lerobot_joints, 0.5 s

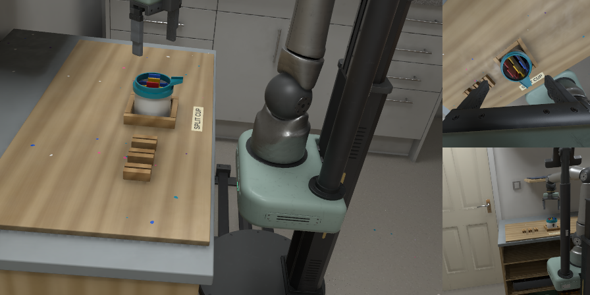R joints -34 -10 -15 108 -3 81 51, 362 95 187, 0 0 -100, -52 -86 0, 104. Torso joints 336. Camera 267 1041 569, -6 -83 -55, -99 0 12
{"j1.pos": -34.5, "j2.pos": -9.9, "j3.pos": -15.3, "j4.pos": 108.2, "j5.pos": -2.7, "j6.pos": 81.4, "j7.pos": 50.7, "grip.pos": 94, "t1.pos": 336.3}

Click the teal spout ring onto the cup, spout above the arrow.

{"j1.pos": -34.4, "j2.pos": -9.9, "j3.pos": -15.3, "j4.pos": 107.8, "j5.pos": -2.7, "j6.pos": 81.9, "j7.pos": 50.7, "grip.pos": 94, "t1.pos": 336.3}
